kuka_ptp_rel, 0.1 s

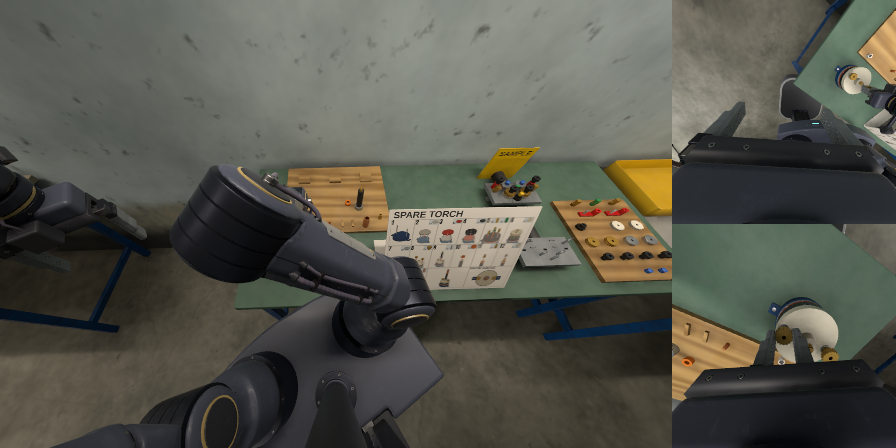R joints -66 58 -63 123 51 41 148, 356 -110 115, 0 0 -100, -6 100 0, 24. L joints -14 4 1 92 -19 89 16, 384 227 409, 0 0 -100, 0 -100 0, 110. Torso joints 587. Base. Head -32 59. Camera 30 -34 765, 44 -27 -86, -52 -85 0

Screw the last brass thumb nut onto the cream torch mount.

R: GRIP(39.0)
